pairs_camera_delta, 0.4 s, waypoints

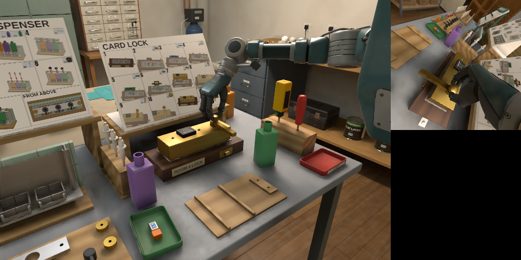R 65 -50 909, 1 90 43, -81 27 -53, 19, tips 16 30 124, 24 63 125, 6 64 125, -10 40 61, -21 39 55. Camera 1288, -1 -90 -44

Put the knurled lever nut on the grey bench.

position x=+1 y=-10 z=-4 rotation rx=+0.2 ry=-5.1 rz=-2.6 grip=-15 thumb thumb_x=+0 thumb_y=+14 thumb_z=-4 index index_x=-1 index_y=-8 index_z=-3 middle middle_x=+0 middle_y=-8 middle_z=-3 ring ring_x=+0 ring_y=+1 ring_z=-5 little little_x=+0 little_y=+1 little_z=-3
